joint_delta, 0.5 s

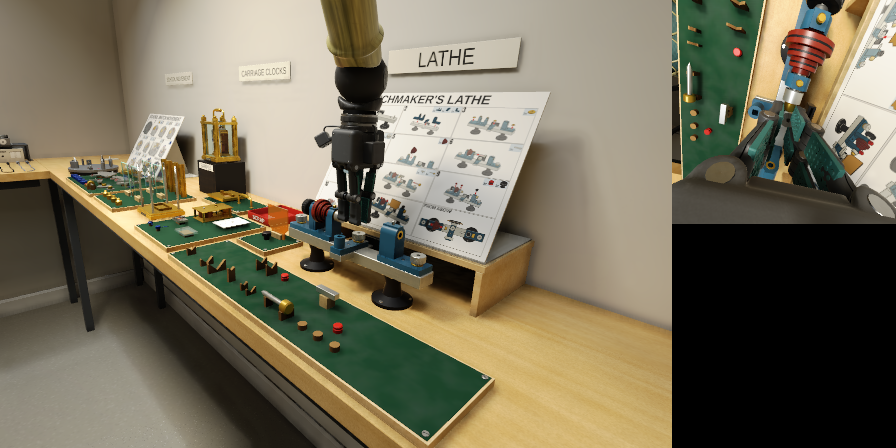R joints 130 5 19 87 -24 -48 120, 838 -101 126, 0 0 -100, 100 -9 0, 12. Torso joints 688. Base. Camera 312 -523 305, 72 63 -29, 67 -74 3

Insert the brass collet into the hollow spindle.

R498496504497501499504488 B500500500
